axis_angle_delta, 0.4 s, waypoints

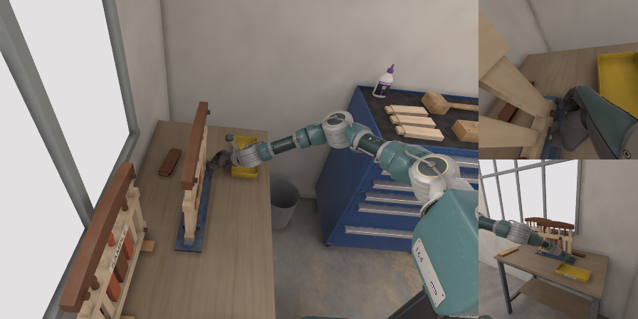R 630 -547 44, 74 17 -65, 0 -97 -26, 15, tips 17 26 106, 17 67 107, 6 44 74, -10 40 66, -21 39 60. Base. Camera 563 331 951, -4 -72 -70, -100 -3 9

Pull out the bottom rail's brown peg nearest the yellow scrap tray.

position: 1.9 -0.3 -1.3; rotation: 0.06 0.03 -1.00 0.4; gripper: 1.5; thumb: 0.0 -0.1 0.0; index: 0.0 0.0 0.0; middle: 0.0 0.0 0.1; ring: 0.0 0.0 0.0; little: 0.0 0.0 0.0
